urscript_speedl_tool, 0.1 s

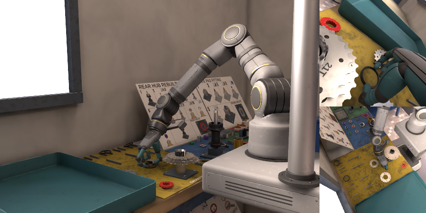R -35 326 988, 7 99 -8, -77 0 -64, 23, tips 13 14 91, 13 64 91, 5 37 56. Camera 1147, 0 13 99, 100 1 0

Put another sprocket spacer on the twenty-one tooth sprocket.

speedl(in_tool([0.006, -0.003, -0.047, 0.00, 0.00, 0.00]), a=5)
rq_move(228)
set_thumb([0.000, 0.000, 0.000])
set_index([0.000, 0.000, 0.000])
set_middle([0.000, 0.001, -0.014])
